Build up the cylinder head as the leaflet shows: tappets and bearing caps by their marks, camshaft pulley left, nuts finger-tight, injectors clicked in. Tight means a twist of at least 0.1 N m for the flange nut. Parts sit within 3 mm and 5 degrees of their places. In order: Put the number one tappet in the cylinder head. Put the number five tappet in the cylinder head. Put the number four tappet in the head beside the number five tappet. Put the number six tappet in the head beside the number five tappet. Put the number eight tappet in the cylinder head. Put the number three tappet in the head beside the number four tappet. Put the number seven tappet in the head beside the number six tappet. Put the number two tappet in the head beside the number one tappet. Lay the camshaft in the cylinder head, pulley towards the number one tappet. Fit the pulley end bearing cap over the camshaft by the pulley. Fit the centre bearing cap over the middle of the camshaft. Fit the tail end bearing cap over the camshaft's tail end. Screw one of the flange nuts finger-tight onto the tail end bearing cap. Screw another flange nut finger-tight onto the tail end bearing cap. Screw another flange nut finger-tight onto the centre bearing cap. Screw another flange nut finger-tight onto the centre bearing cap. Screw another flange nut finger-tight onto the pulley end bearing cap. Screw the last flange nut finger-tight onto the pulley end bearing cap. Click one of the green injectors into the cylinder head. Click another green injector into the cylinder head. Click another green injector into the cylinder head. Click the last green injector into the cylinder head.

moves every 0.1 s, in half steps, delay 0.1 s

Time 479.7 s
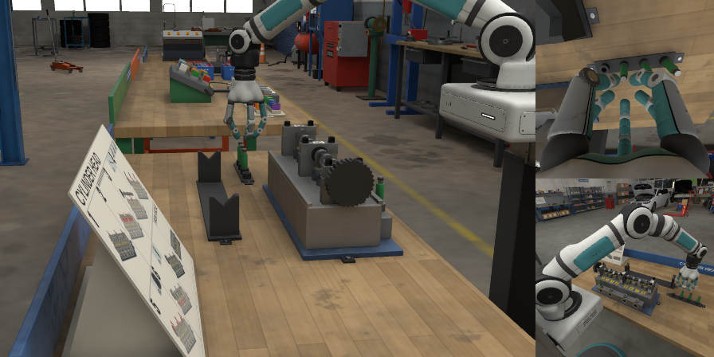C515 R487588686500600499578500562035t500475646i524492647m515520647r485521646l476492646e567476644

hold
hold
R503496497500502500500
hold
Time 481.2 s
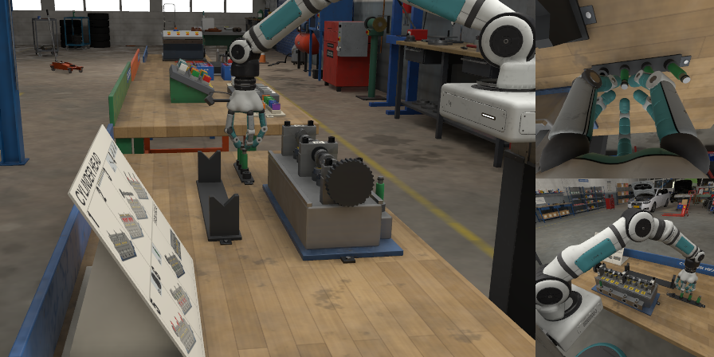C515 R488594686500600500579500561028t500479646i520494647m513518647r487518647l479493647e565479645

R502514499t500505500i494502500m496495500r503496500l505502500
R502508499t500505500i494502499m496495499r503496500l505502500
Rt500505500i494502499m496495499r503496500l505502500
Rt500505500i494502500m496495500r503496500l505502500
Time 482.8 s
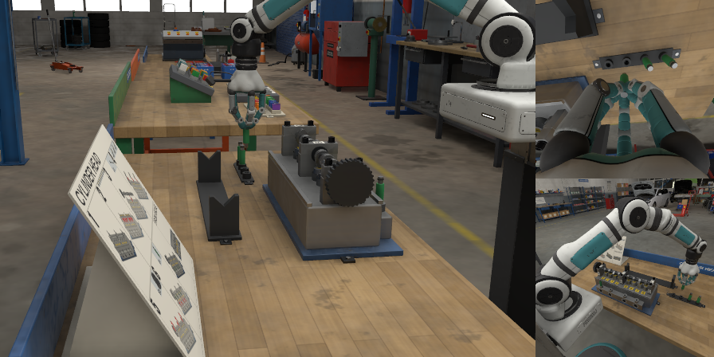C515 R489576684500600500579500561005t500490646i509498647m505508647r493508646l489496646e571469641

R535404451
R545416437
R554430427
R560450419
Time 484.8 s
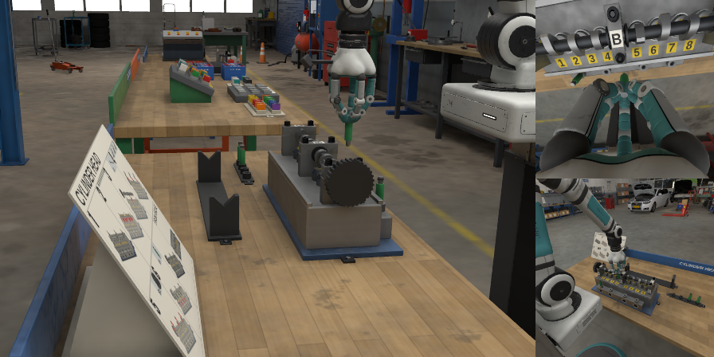C515 R550560596500600501579500561005t500490646i509498647m505508647r493509646l489497646e625429606

R537562448
R519560472
R507546491
R503524501
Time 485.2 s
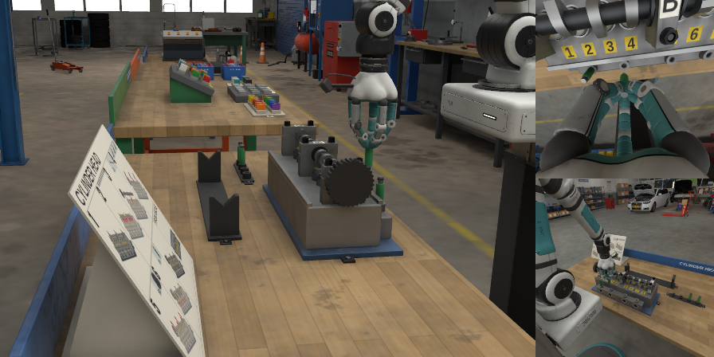C515 R558571584500600500579500561005t500490646i509498647m505508647r494509646l490497646e620430602

hold
hold
hold
hold
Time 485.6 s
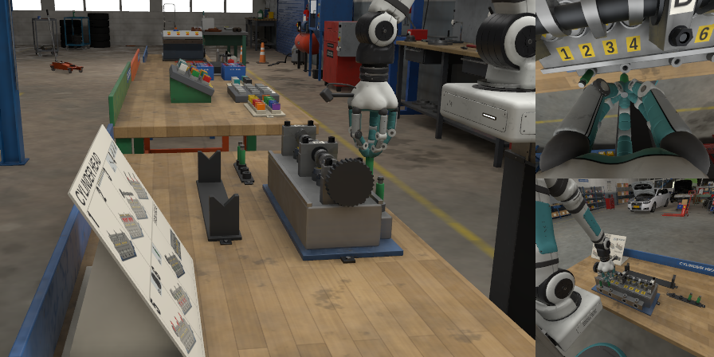C515 R558575584500600500579500561005t500490646i509498647m505508647r494509646l490497646e617431601

hold
R499498503
hold
hold
Rr517480481l525511481
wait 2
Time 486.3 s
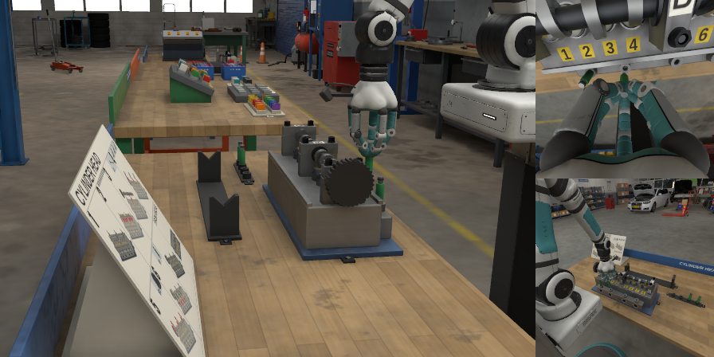C515 R558575584500600500579500561005t500490646i509498647m505508647r494509646l490497646e617431601

hold
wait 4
R497512503
R496524506
R496528506
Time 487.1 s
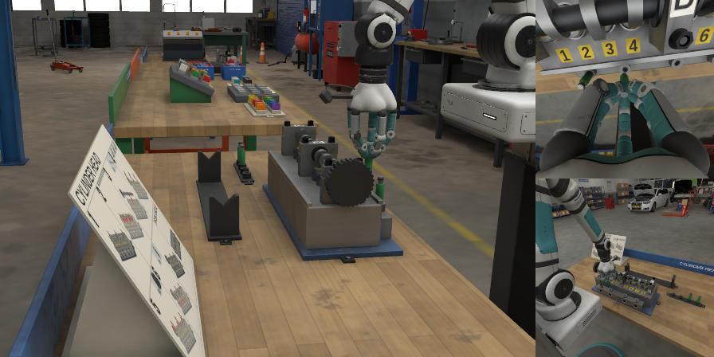C515 R558576585500600500579500561005t500490646i509498647m505508647r494509646l489497646e616431601

R499526504
R501524504
R503522501
R503522501
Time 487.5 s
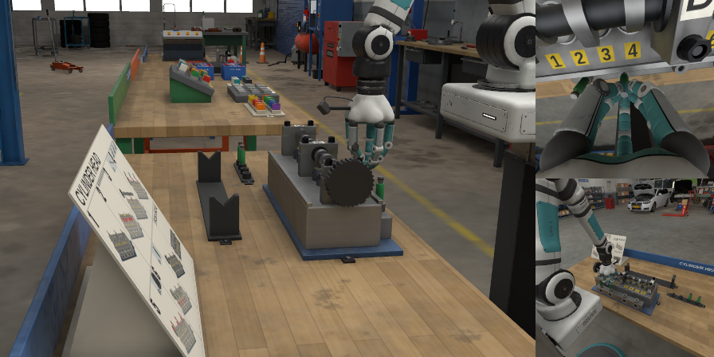C515 R557582585500600500579500561005t500490646i509498647m505508647r494509646l489497646e610433600

R501522502
R501518502
R501520502i473508479m483477479r516479481l526508480
R499522503
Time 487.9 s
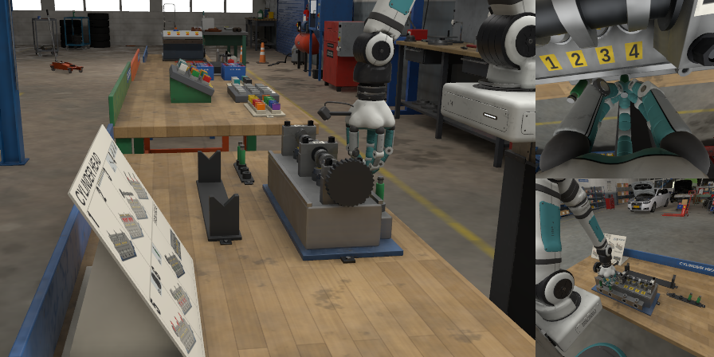C515 R558584585500600500579500561004t500490646i509498647m505508647r494509646l490497646e606434599

R499520503
R499512503
R499504503
R499498503
R499492503
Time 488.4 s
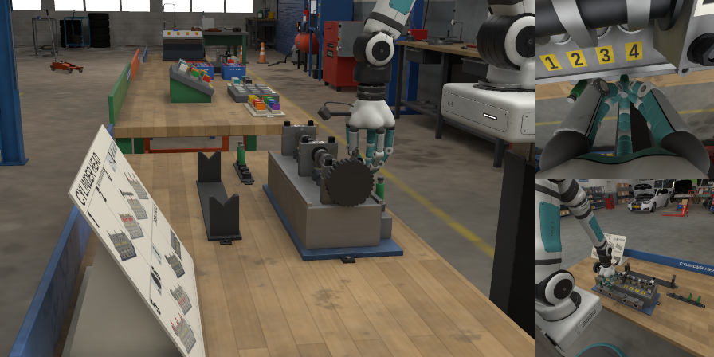C515 R558584585500600500579500561004t500490646i509498647m505508647r493509646l490497646e607434599

hold
hold
R499492503
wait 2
R499494503t500510495i485504491m491487491r509488492l514505492
R499496503t500499500i499500500m500499500r500499500l501500500
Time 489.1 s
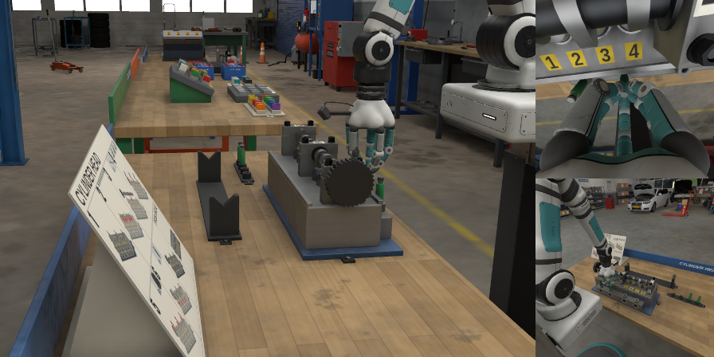C515 R558584585500600500579500561005t500490646i509498647m505508647r493509646l489497646e607434599

Ri501500500m500501500r500501500l499500500
R499498503m500500499
Rt500500499i500500499m500500499r500500499l500500499
R501496502t500499499i501499499m501500499r500500499l500500499
R499476504t500496500i504498500m503503500r498503499l497498499
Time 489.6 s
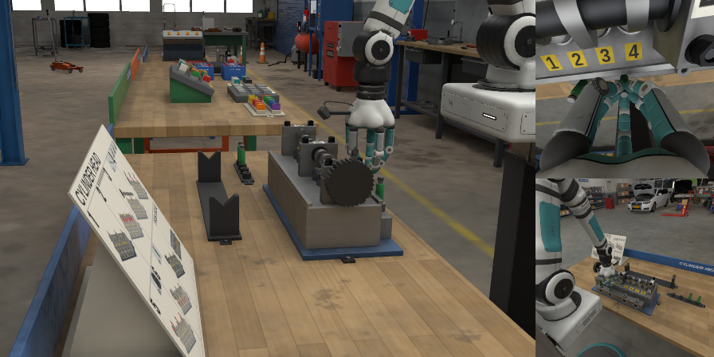C515 R557584585500600500579500561009t500488647i511498648m506510647r491511647l487496647e607434599

R498454507t500492500i509496500m507507499r496507499l492497499
R490430521t500490500i511496499m508509499r493511498l488495498
R480418537t500491500i510496500m506508500r495508500l491497500
R464424560r497504501l495498501
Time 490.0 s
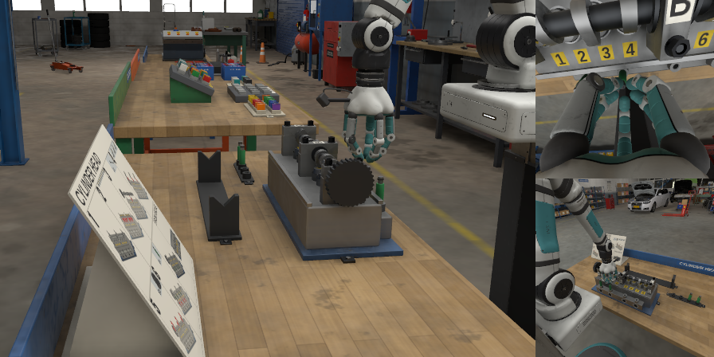C515 R557578586500600500579500561019t500482646i516496647m510514646r489515646l483494646e615431602

R453444577l499500501
R447464587i501499500
R444480591
R442492593
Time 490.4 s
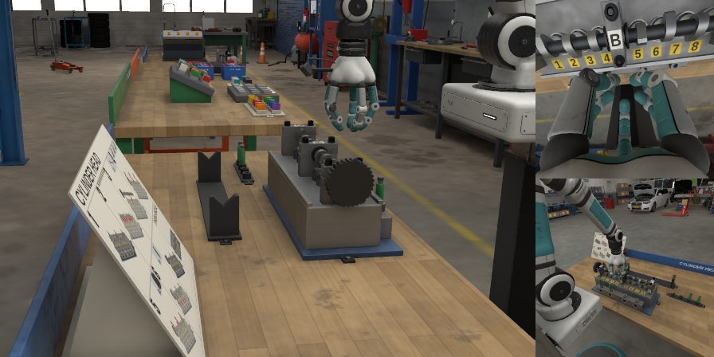C515 R547562601500600499579501561034t500475647i524492647m514520647r485521647l476492646e621430606

R443498595
R443500595
R442502593
R442504593
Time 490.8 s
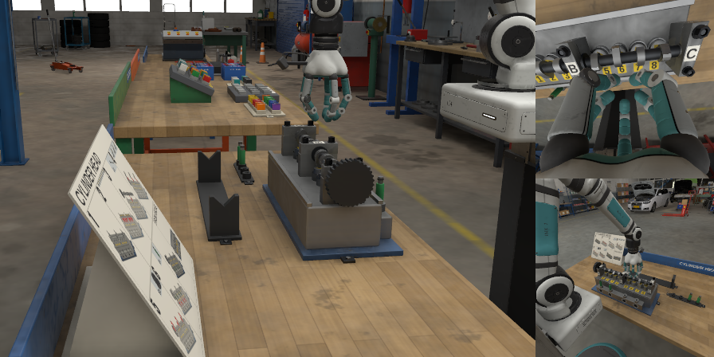C515 R534561621500600499579500561034t500475647i524492647m514520647r485520647l476492646e610432611

R442502593503498501500
R442502593
R444502591
R444502591
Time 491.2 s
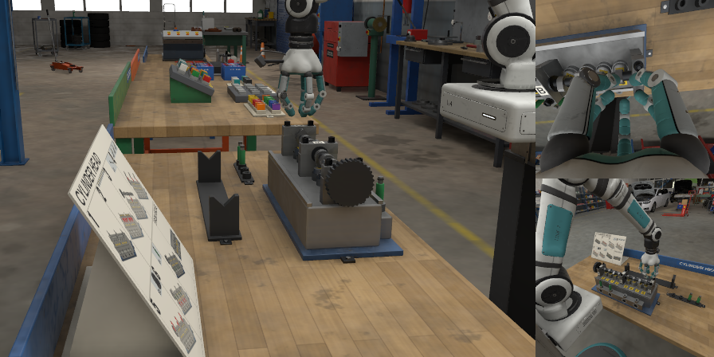C515 R521562642500600500578500562034t500475647i524492647m514520647r485520647l476492646e599438618

R444500593
R444500593
R444502593
R444506591
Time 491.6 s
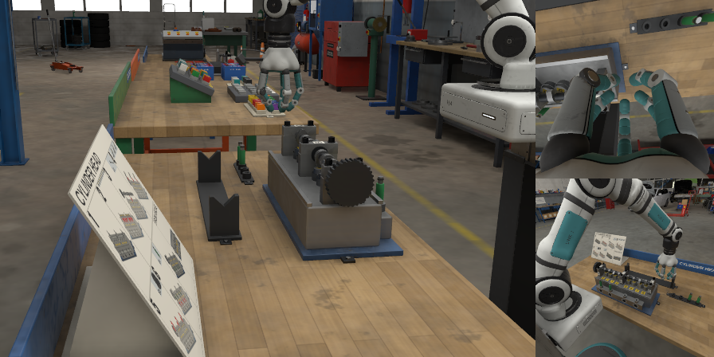C515 R509563661500600500578500562034t500475647i524492647m514520647r485520647l476492646e588446628

R446510590
R445518588
R446528586
R452544579
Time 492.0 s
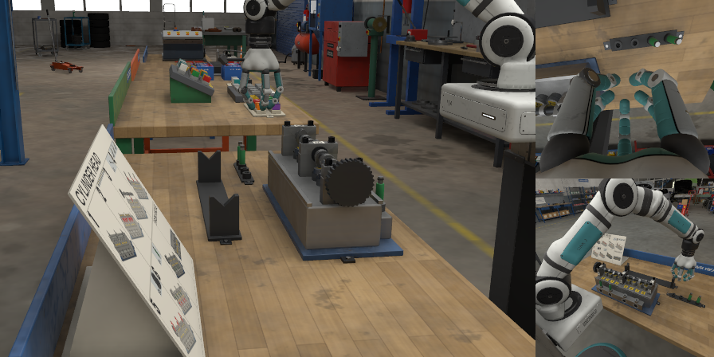C515 R496565681500600500578500562034t500475647i524492647m514520647r485520647l476492646e577459638

R458560571501498502500
R470576551
R481580530
R490566514
